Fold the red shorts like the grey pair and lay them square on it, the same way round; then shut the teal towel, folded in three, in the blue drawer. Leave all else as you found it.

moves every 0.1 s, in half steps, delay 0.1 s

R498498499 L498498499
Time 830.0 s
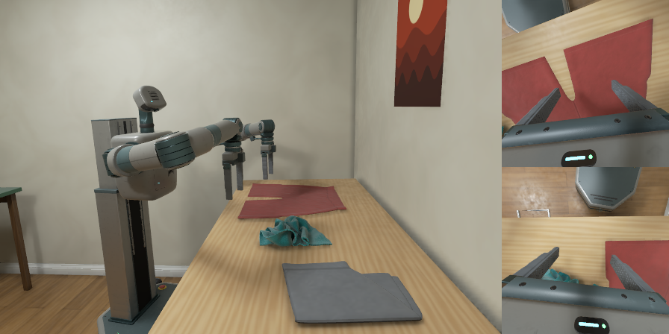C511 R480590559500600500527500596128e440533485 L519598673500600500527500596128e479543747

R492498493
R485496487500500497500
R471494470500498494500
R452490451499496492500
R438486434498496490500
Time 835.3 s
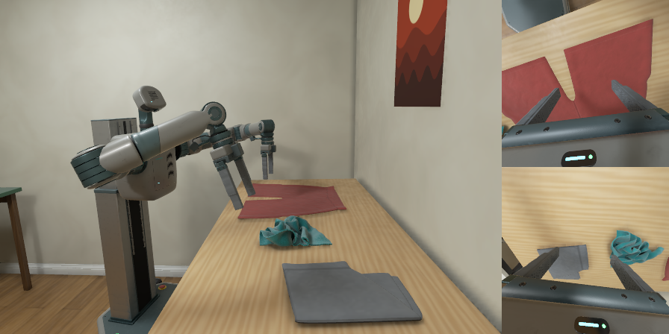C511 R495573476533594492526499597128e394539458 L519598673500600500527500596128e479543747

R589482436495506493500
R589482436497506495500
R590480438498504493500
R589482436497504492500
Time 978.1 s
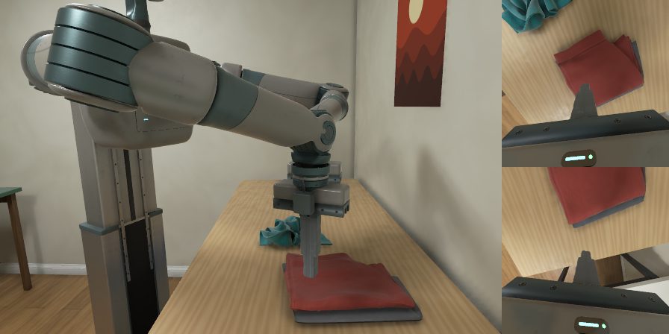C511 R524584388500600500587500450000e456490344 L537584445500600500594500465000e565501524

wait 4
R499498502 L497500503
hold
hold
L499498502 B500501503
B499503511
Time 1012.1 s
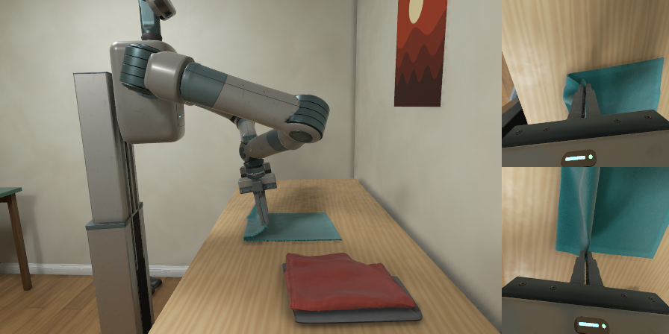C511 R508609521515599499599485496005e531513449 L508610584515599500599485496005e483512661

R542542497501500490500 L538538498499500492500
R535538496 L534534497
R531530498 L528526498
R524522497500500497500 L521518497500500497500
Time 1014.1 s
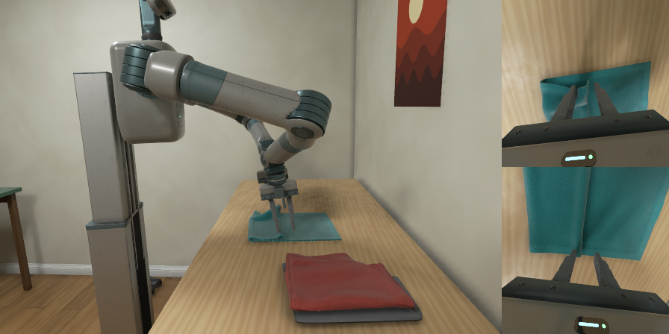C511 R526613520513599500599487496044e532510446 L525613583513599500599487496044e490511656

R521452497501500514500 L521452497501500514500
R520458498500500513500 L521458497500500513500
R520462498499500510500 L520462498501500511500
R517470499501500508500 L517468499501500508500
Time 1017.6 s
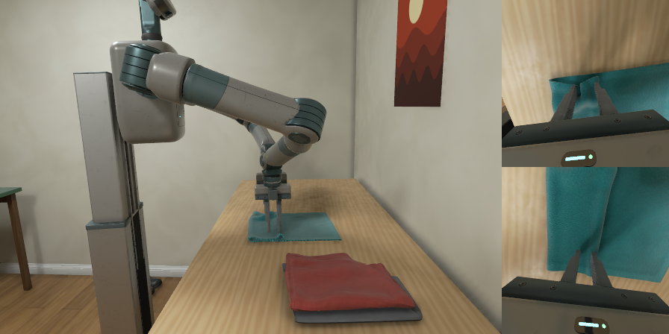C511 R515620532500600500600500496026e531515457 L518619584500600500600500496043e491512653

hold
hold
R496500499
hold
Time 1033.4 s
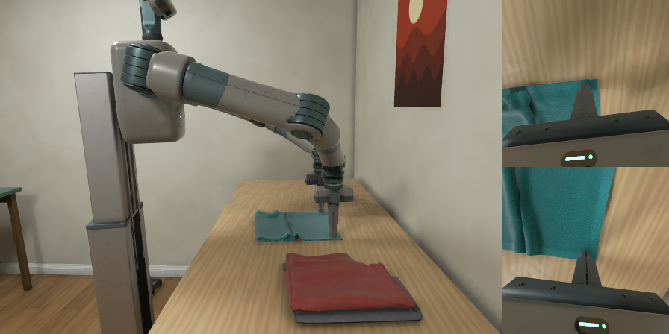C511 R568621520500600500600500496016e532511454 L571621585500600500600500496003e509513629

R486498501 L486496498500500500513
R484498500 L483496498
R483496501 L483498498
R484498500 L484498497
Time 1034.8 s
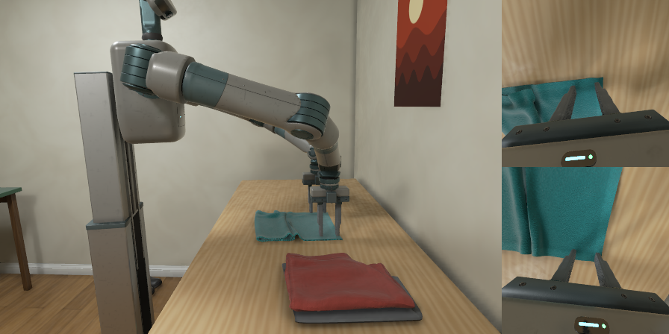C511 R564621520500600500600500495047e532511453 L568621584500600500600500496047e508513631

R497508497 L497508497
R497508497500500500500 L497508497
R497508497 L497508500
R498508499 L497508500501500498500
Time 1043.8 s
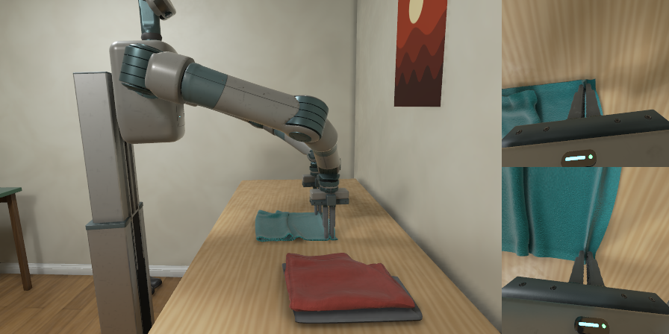C511 R564623520500600501600500497007e532513453 L568623584500600500600500496004e508515630

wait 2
R498498499
hold
R498498499500500500495
hold
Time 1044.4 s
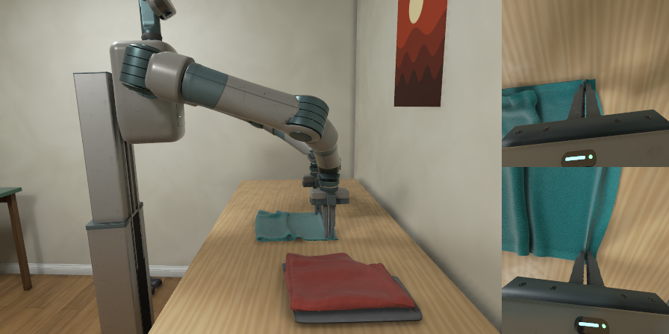C511 R564622520500600501600500497007e532513453 L568623584500600500600500496004e508515630

hold
R498500499500500500508
hold
hold
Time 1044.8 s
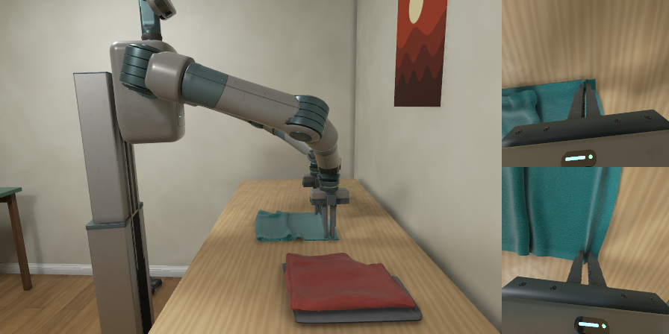C511 R564622520500600501600500497012e532513453 L568623584500600500600500496004e508514630

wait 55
R497500500500500500494
R497500500500500500494
hold
hold
hold
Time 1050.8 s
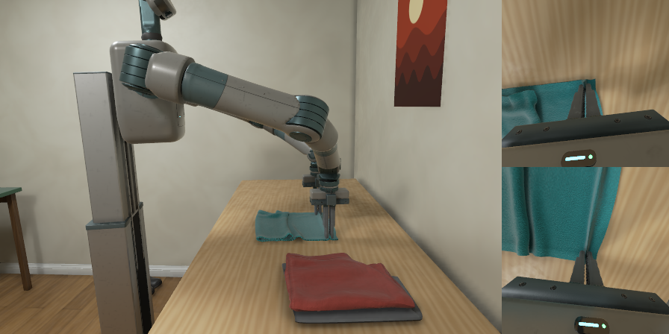C511 R564623520500600501600500497005e532513453 L568623584500600500600500496004e508514630

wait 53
R500498497 L496500502
R500494497497502500500 L495494503
R500482494 L492480503
R498466496498502499500 L488466505
R495450496498502496500 L486450504500500497500
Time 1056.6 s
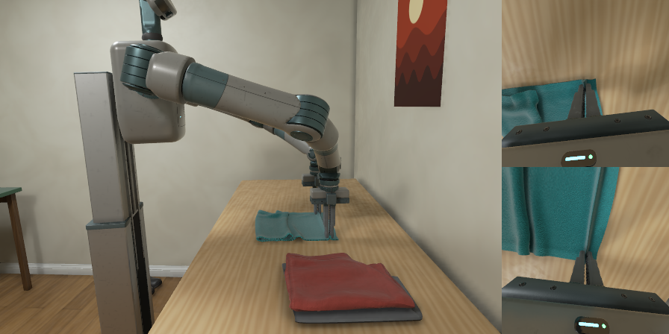C511 R564621520500600499600500496005e532512453 L567621584500600500600500496004e508514631

R489442498500500494500 L482444503501500496500
R483442498500500494500 L477442502500500494500
R479444500500500494500 L476446500501500493500
R474450499498500493500 L473452501501500493500
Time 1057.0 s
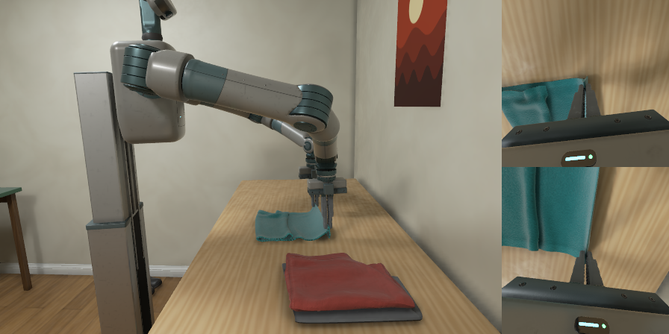C511 R563612520503600499600497496005e533506450 L564612585503600500600497496004e506509637

R470456501499500492500 L470458501501500493500
R464462498499500492500 L465462501500500494500e484478531
R459466499501500493500 L459466502498500493500e483478533
R453470499500500494500 L453470499499500492500
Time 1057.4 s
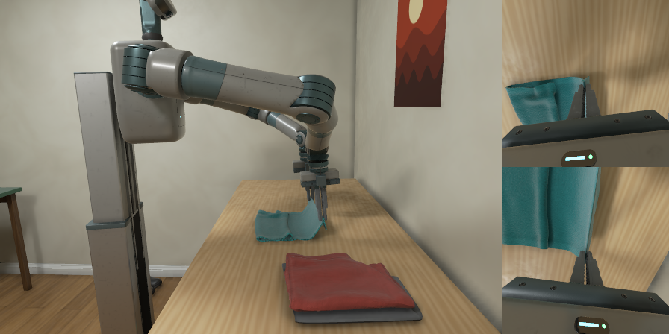C511 R558605520508600499600492496005e534501446 L559605585507600500600493496004e503505643

R446474501498500493500 L449472501499500492500
R443478502498500493500 L446478501501500493500
R446482501500500494500 L449482501500500494500
R456488499500500494500 L459488502
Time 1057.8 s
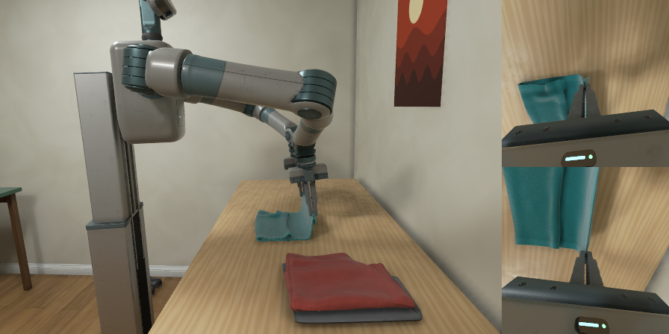C511 R549601521512599499599488496005e534498444 L551601585512599500599488496004e499501650

R469492500 L472492499500500497500
R481496497 L483496498
R491498498
L496498499
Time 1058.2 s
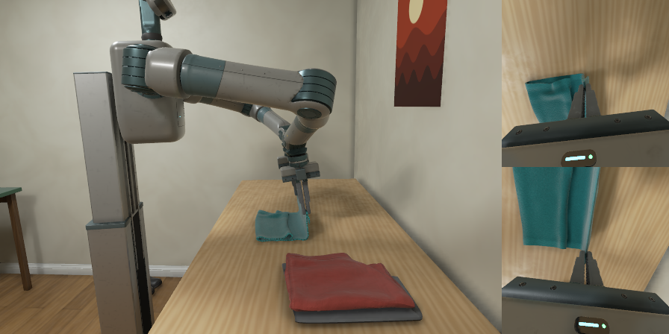C511 R544599521514599499599486496005e534498444 L546600585513599499599487496004e496501653

hold
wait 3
R493498499 L493498499
R486498498500500497500e502496504 L486498498500500497500
R472498499501500496500 L473498498500500494500
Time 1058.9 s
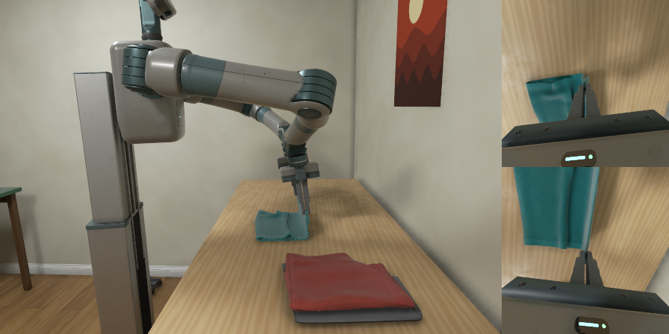C511 R544599521514599499599486496005e534498444 L546600585513599499599487496004e496501653

R462498499501500493500 L462498499501500493500
R450500500499500492500 L452498501501500490500
R445502500499500492500 L448500500501500490500
R443504502499500492500 L445502500501500490500
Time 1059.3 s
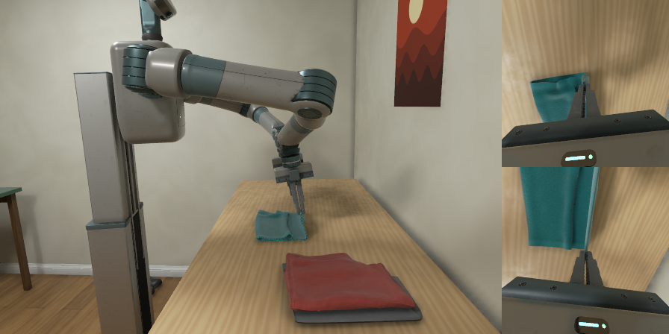C511 R539599521517599499598483496005e534498444 L541600585517599499598483496004e493502656

R445508500499500492500 L446508501499500492500
R445516500499500492500 L446514501499500492500e476514516
R446524498501500493500 L449522501501500493500
R448528500500500494500 L449528501501500493500
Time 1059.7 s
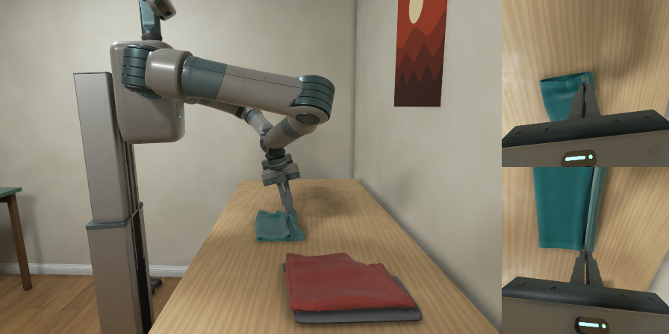C511 R529601521522598499597478496005e534502446 L532601586522597499597478496004e488505660

R450532500500500494500 L452532501
R452534501e492538522 L452536501501500496500
R453538499e492536519 L455538501500500497500
R459538499 L460538500
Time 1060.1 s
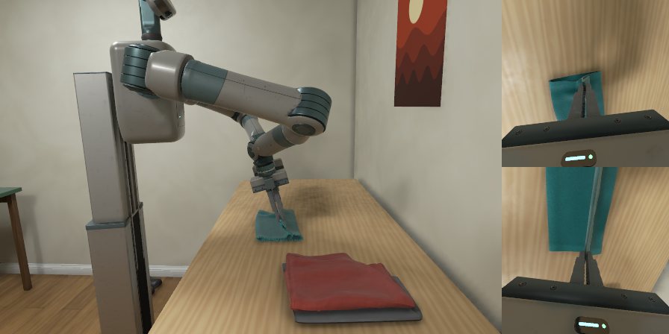C511 R521606522525597499597475496005e532509449 L524607586525597499597475496004e484509661

R463536500 L466534500
R472528499 L473528498
R480518499 L480518499
R489510498 L489510498
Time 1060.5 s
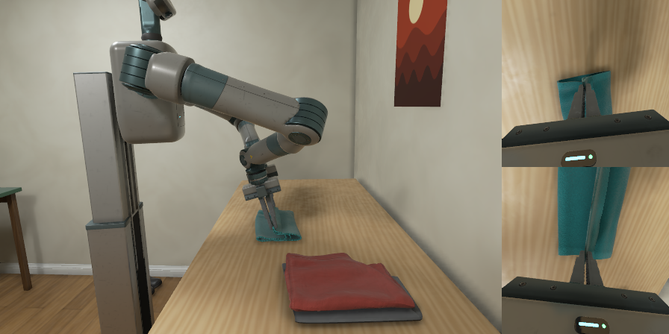C511 R515613522525597499597475496005e531515452 L518613586526597499596474496004e481514662

hold
hold
L498498499
hold
hold
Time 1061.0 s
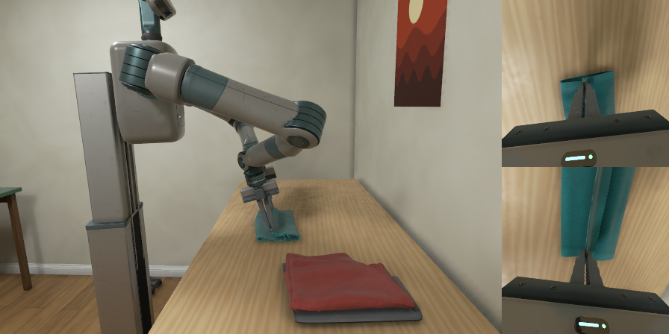C511 R513614522525597499597475496005e530517453 L517615587526597499596474496004e480515662

hold
hold
R498498496
hold
R498500496
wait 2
R500498497500500506540 L498498499500500506540
R498496499501500511540 L498496496501500511540
R499492502501500517540 L500494494501500517540
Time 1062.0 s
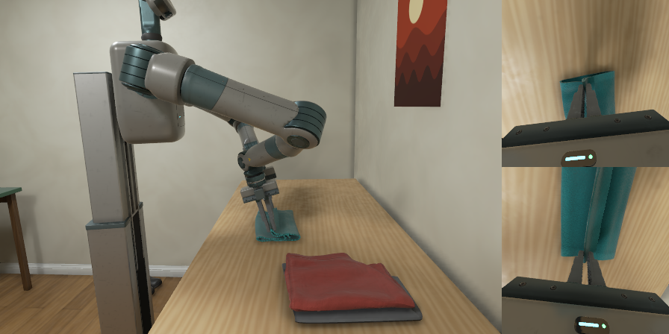C511 R513614522525597499597475496026e530517452 L516615587525597499597475496019e480515662

R500492503502500523539 L499492492502500523540
R500492503502500525500 L498490493501500527500
R497492503502500525500 L498490493501500527500
R497492503502500523500 L497490495500500524500
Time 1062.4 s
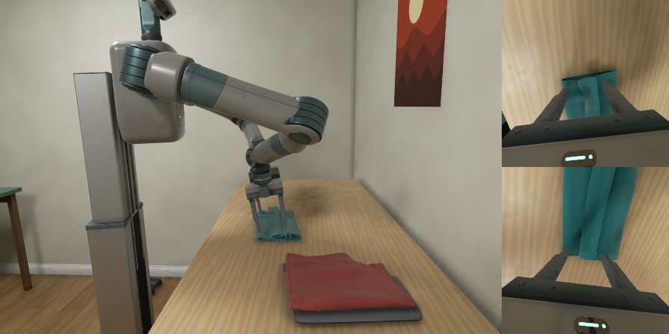C511 R514613522513599499599487496084e531514449 L517614586513599500599487496084e485512660

R496492502502500520500 L497492495502500520500
hold
hold
R498498499
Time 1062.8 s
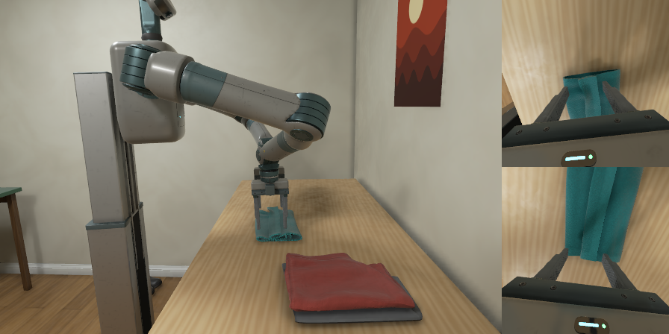C511 R513612523501600500600499496084e532512447 L516613585501600500600499496084e489509657

L498498499500500500500
hold
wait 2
R500498500500500503500 L500496497500500503500
R502498501 L501496496
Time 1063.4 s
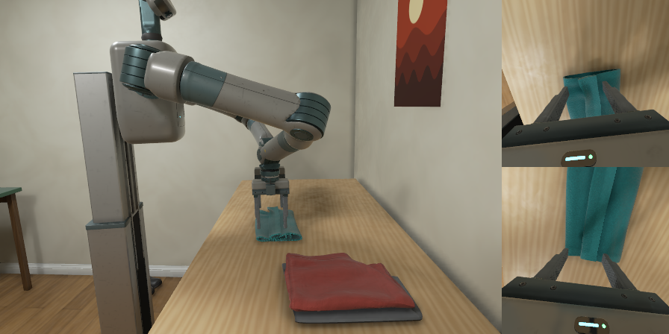C511 R513612523500600500600500496084e531511447 L516613585500600500600500496084e489509657

R503498503500500506500 L505498494500500506500
R503500505501500508500e503492505 L505500494501500508500
R502500507501500511500 L507500492501500511500
R503500508500500513500 L505498494500500513500
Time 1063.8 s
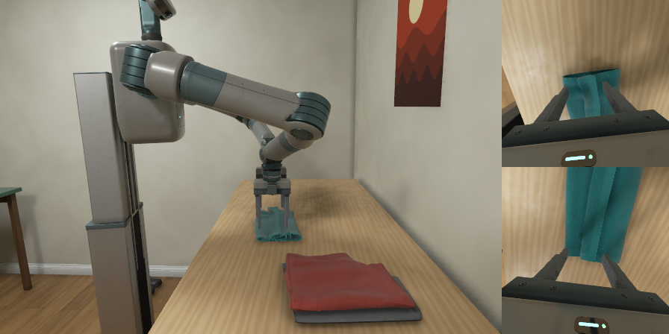C511 R514612524497600500600503496084e532511447 L517613585497600500600503496084e491509656

R500500506501500514500 L504498493500500513500
R500500506501500514500 L501500493501500514500
R499502504501500514500 L498500493501500514500e522498477
R497502503501500514500 L497502492501500514500
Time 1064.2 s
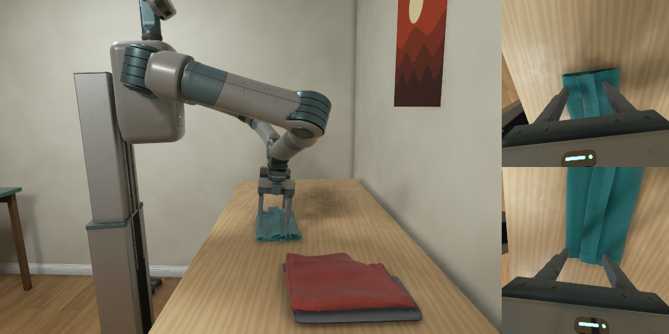C511 R515613525489599500599511496084e532510448 L518613584489599500599511496084e493509653

R496504502501500514500 L495502496501500514500
R494506500501500514500 L494502495501500514500
R494508500501500514500 L493504496500500513500
R489512501501500511500 L487510497501500511500
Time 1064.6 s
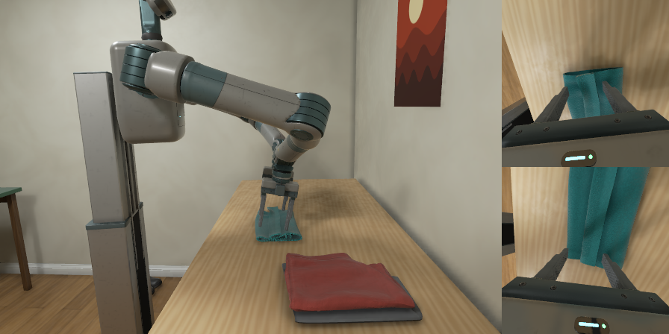C511 R514614526481598501598519496084e532512448 L518614583481598501598519496084e496509650

R482516500501500508500 L480514499499500510500
R469512500500500506500 L472512499
R462506499 L463506500
R463496500501500496500 L463494500501500496500
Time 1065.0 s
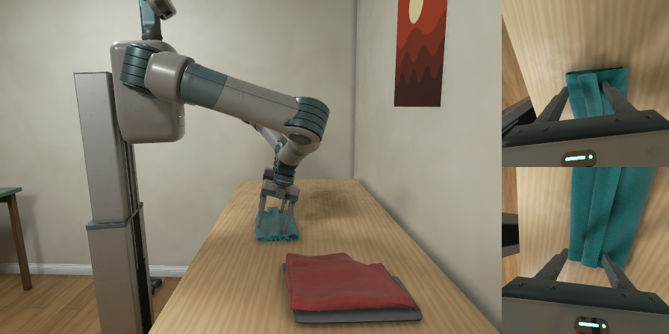C511 R512616526475597501597525496084e531514449 L515616583475597500597525496084e497510648

R469488500501500490500 L467486501501500490500
R474484499499500486500 L473482501500500487500
R477482499499500486500 L477484499499500486500
R482486500499500486500 L482488500500500487500
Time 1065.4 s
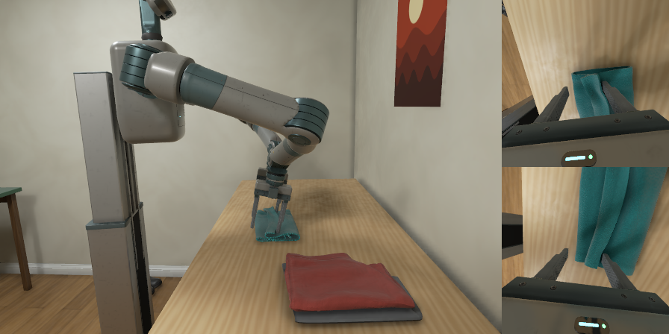C511 R507615526479598501598521496084e531514449 L510615583479598501598521496084e494510652

R484488500500500487500 L484490500500500487500e492490512
R489492498499500489500e505492510 L489492498499500489500e492494509
R491494498499500492500 L491492498499500492500
R494496498500500494500 L493494499500500494500
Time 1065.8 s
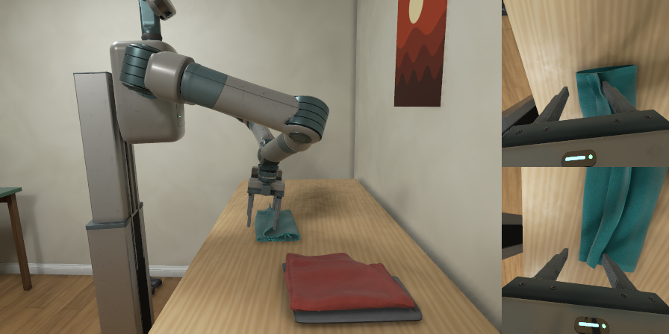C511 R504613526487599501599513496084e531513450 L507613583486599500599514496084e491509655

L496496499501500496500
hold
L497498497
hold
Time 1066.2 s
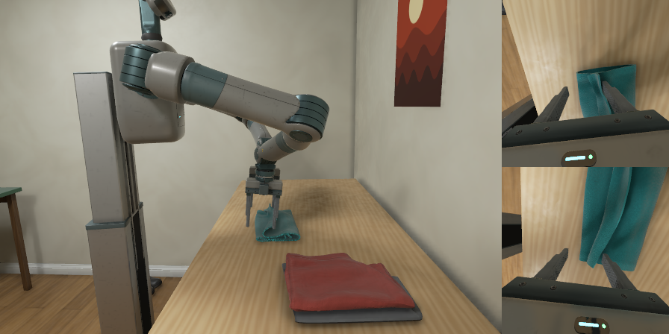C511 R503613526489599500599511496084e532513451 L507612583489599500599511496084e490509656

hold
hold
hold
R497498500500500497500 L498500496
R496500505 L497500492
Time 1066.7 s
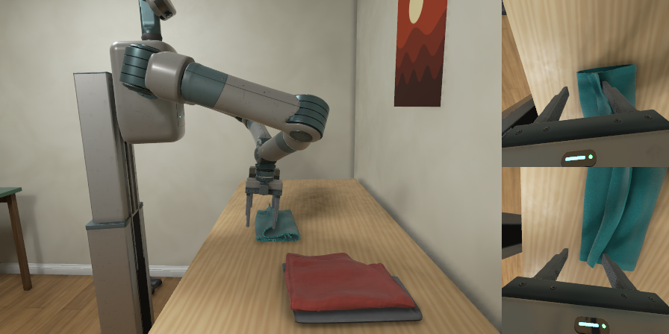C511 R503613526489599500599511496084e532513451 L506612583489599500599511496084e490509656

R492502509501498496500 L495500485500500497500
R491502513501500496500 L491502479
R487502515500500494500 L488502477500500494500
R485504514501500493500 L485504477500500494500
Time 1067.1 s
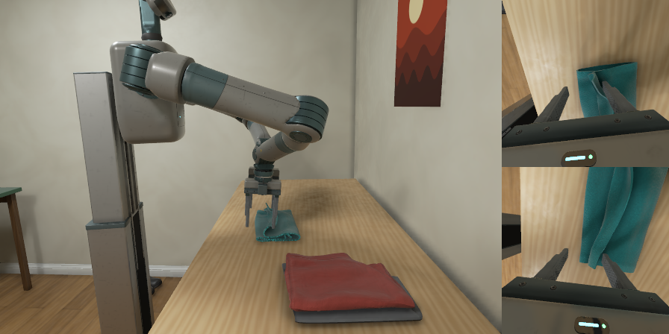C511 R503613528491600500600509496084e531513453 L506613581490600500599510496084e491510655

R482504511499500492500 L484504479501500493500
R479506509499500492500 L480504480499500492500
R478504507499500492500 L479506482499500492500
R476506506501500490500 L475506484499500492500
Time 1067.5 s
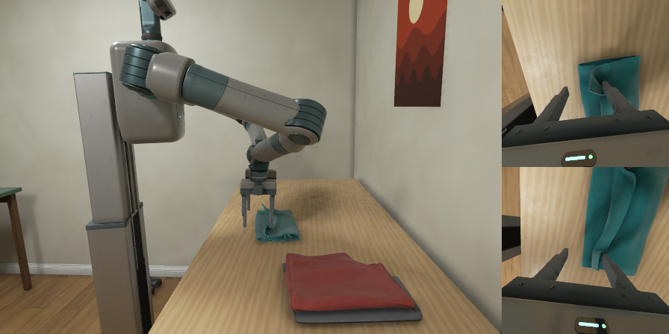C511 R500614530495600500600505496084e531515456 L504614578494600500600506496084e491512653

R475504505 L474506488499500492500
R476506503501500493500 L472506489499500492500
R477506502500500494500 L472506492501500493500
R476508500500500494500 L474506493500500494500
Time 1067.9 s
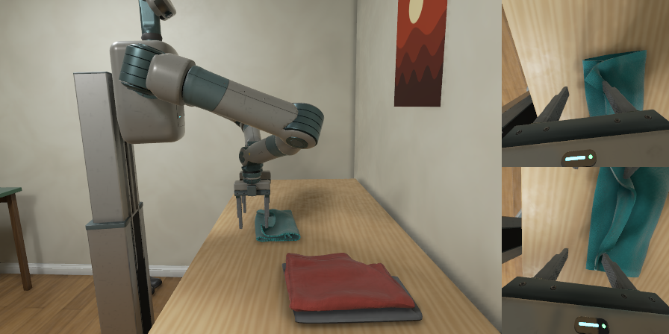C511 R497615531500600500600500496084e530518459 L499615576499600500600501496084e490516653

R477508499500500494500 L474506496500500494500
R479508497 L476506498
R483506498 L480504499
R487504497 L487504500
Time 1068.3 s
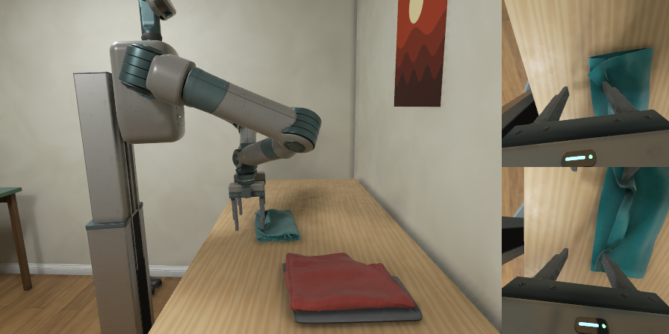C511 R493617532503600500600497496084e529521462 L495616575503600500600497496084e487518654

L493502499501500498500
hold
hold
hold
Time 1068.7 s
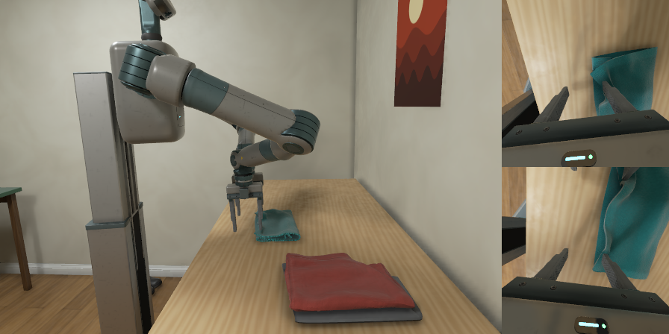C511 R491617532503600500600497496084e528522462 L494617575503600500600497496084e487519654

hold
R498498496 L499498502
R498500493 L499500504
R495502488500500497500 L497500510
R492504485e501498496 L495502515
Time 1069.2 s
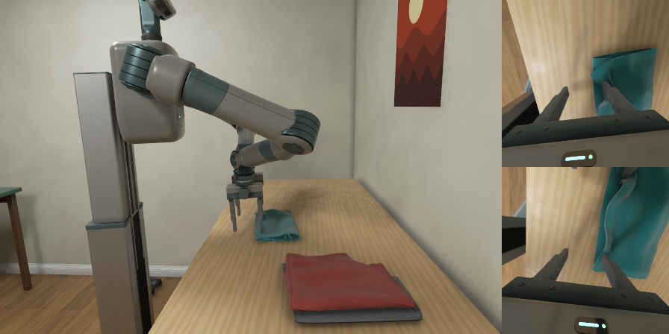C511 R491617531503600500600497496084e528522462 L494617576503600500600497496084e486519654

R489504482 L492502519
R486502483500500500500 L490502521
R482502484 L486502522
R478502486 L483502520
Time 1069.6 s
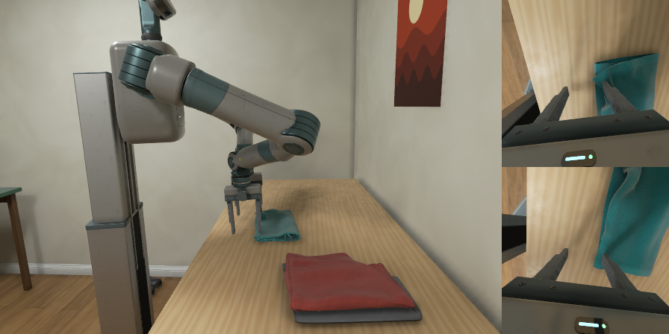C511 R490618529504600500600496496084e528522461 L493618580503600500600497496084e484518657

R475500489 L479502516
R472498492 L474500512e488494514
R473494495 L472496508
R473490498 L472492505
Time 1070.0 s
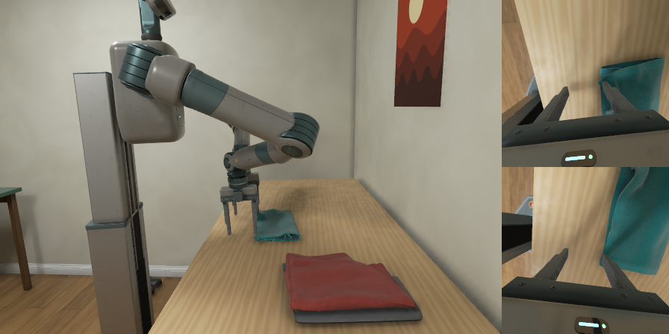C511 R486618527504600500600496496084e528524460 L489618583503600500600497496084e481518660

R480486499 L475488502
R484484500500500503500 L479484503
R489480498 L483480501500500503500
R490478497499500504500 L487476500499500504500
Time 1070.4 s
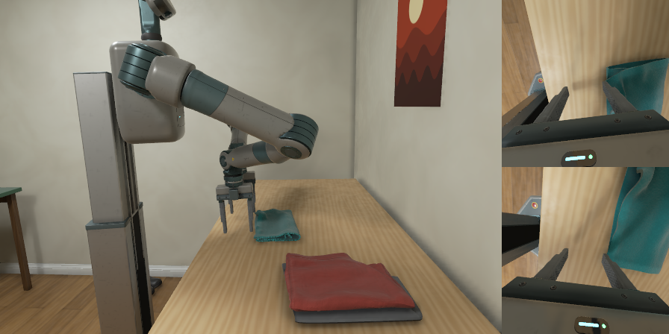C511 R483616527503600500600497496084e527525461 L485617583503600500600497496084e479517661

R493476496500500503500 L492474501500500506500
R494478498500500503500 L494474500
R497480497500500503500 L496478499500500503500
R497486497 L496484499
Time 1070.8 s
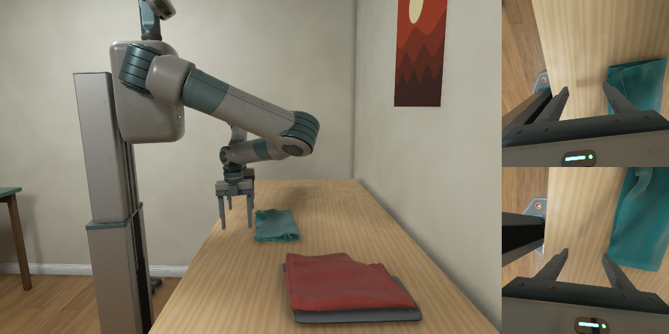C511 R481612527502600500600498496084e528523461 L484613584501600500600499496084e479515662

hold
hold
R498498499
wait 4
L500498497
hold
hold
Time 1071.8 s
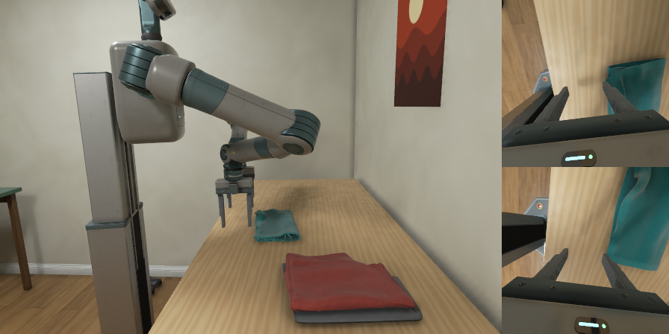C511 R481611527501600500600499496084e528522461 L484611584500600500600500496084e479514663

R506496500502500501476 L500500497
R514494499 L503500497
R533492502 L505498497
R547492503e513468488 L511498496
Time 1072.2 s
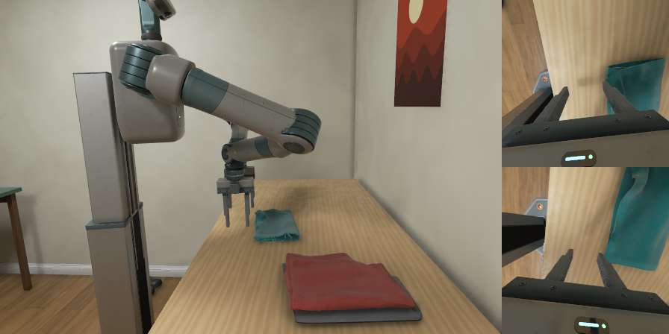C511 R483611527500600500600500496060e529521460 L485611584500600500600500496084e479514663

R561492505 L514498496502500501500
R570492505 L514500496
R571492506 L514500496
R574494506 L515500495
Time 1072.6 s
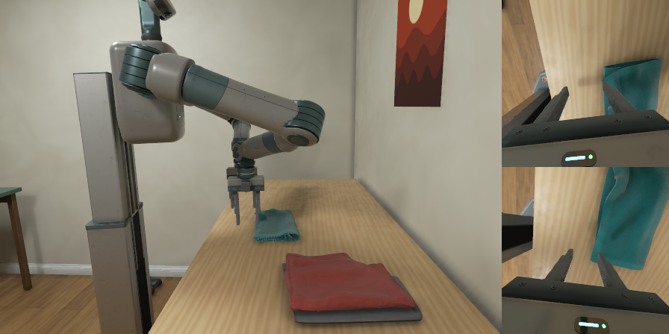C511 R494610528500600500600500496060e531516458 L487611583500600500600500496084e481514662

R574498506 L515502495
R579500507e509472487 L515504497
R581504507e508474491 L514506496
R581508507 L513508498
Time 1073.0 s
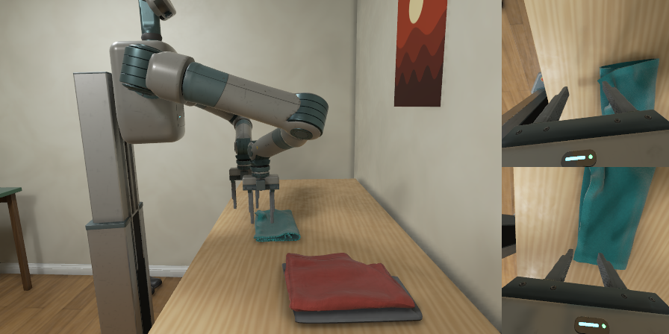C511 R507610529500600500600500496060e532512455 L490612583500600500600500496084e482513661

R571514506 L511508496
R561518505 L511510496
R544532504 L508510497
R531542503 L505510497
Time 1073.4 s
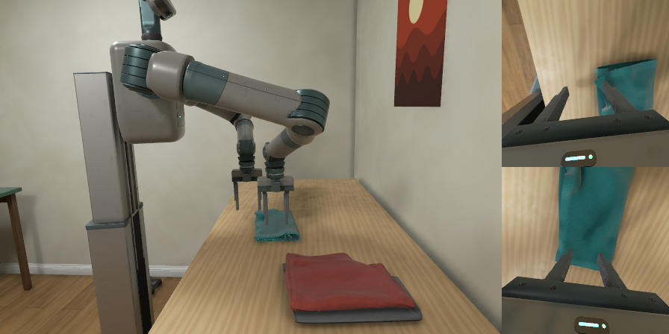C511 R519612531500600500600500496060e533509455 L492614583500600500600500496084e483514660

R517542502 L504508498
R507534501 L503506497
hold
R500508497
